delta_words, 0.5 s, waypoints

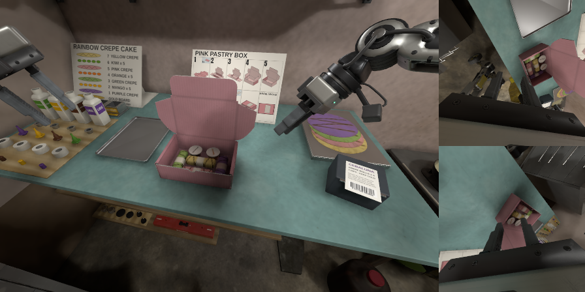R 154 231 324, -56 83 2, -65 -42 -63, 37. L -311 158 280, 29 95 12, 71 -30 63, 39. Base. Camera 438, 0 66 75, 100 0 0

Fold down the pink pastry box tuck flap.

R up 7 away 15 tipnear 25 cw 35 tipleft 14 open 5 L right 0
